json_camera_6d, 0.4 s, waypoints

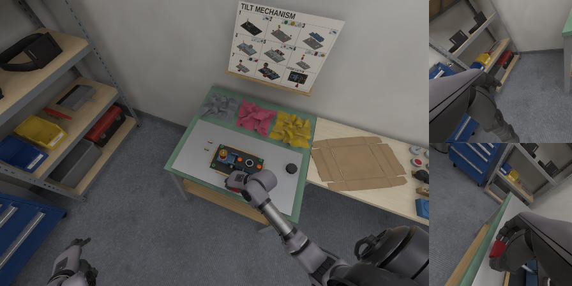R 97 213 858, 10 49 86, -90 -32 29, 38, tips 15 19 125, 23 72 126, 5 71 126, -11 40 66, -27 37 60. L -447 408 664, 0 50 87, 58 71 -41, 96, tips 15 12 123, 26 -105 124, 5 -106 125, -16 -106 122, -40 -102 103. Base. Head -36 60. Camera 1668, 0 -50 -87
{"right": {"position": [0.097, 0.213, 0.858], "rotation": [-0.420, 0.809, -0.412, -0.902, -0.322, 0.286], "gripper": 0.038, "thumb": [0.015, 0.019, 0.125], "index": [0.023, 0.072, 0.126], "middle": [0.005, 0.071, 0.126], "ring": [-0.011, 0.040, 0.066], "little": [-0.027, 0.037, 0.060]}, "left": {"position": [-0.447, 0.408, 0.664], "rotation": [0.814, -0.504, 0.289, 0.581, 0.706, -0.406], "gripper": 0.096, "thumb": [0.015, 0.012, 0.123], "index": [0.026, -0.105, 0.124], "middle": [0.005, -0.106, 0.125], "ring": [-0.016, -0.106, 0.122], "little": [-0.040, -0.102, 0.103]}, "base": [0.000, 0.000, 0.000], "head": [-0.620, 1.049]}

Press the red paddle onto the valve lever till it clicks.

{"right": {"position": [0.097, 0.213, 0.858], "rotation": [-0.420, 0.809, -0.412, -0.902, -0.322, 0.286], "gripper": 0.019, "thumb": [0.019, 0.058, 0.111], "index": [0.022, 0.053, 0.121], "middle": [0.005, 0.053, 0.119], "ring": [-0.011, 0.040, 0.063], "little": [-0.027, 0.037, 0.058]}, "left": {"position": [-0.447, 0.408, 0.664], "rotation": [0.814, -0.504, 0.289, 0.581, 0.705, -0.406], "gripper": 0.096, "thumb": [0.015, 0.012, 0.123], "index": [0.026, -0.105, 0.124], "middle": [0.005, -0.106, 0.125], "ring": [-0.016, -0.106, 0.122], "little": [-0.040, -0.102, 0.103]}, "base": [0.000, 0.000, 0.000], "head": [-0.618, 1.049]}
